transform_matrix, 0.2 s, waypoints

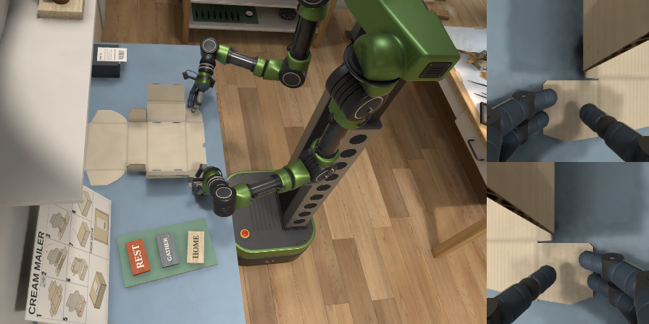R 428 -186 31, 32 43 -84, 6 -90 -44, 23, tips 0 -19 146, 12 18 146, -12 24 148. L 438 153 31, 29 -45 -84, -12 -89 44, 23, tips 0 19 145, 12 -18 147, -12 -24 148. Base. Camera 587 846 1313, -21 -50 -84, -98 14 17
right matrix: 0.945 0.061 0.320 0.428 -0.089 -0.897 0.434 -0.186 0.314 -0.439 -0.842 0.031; gripper: 0.023; thumb: 0.000 -0.019 0.146; index: 0.012 0.018 0.146; middle: -0.012 0.024 0.148
left matrix: 0.950 -0.116 0.289 0.438 0.028 -0.892 -0.450 0.153 0.310 0.436 -0.845 0.031; gripper: 0.023; thumb: 0.000 0.019 0.145; index: 0.012 -0.018 0.147; middle: -0.012 -0.024 0.148
base: 0.000 0.000 0.000

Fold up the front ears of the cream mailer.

right matrix: 0.945 0.061 0.321 0.428 -0.092 -0.893 0.440 -0.180 0.314 -0.446 -0.839 0.048; gripper: 0.008; index: 0.012 0.018 0.147; middle: -0.012 0.014 0.146
left matrix: 0.950 -0.116 0.290 0.439 0.031 -0.889 -0.457 0.148 0.311 0.443 -0.841 0.048; gripper: 0.008; index: 0.012 -0.019 0.146; middle: -0.012 -0.015 0.146
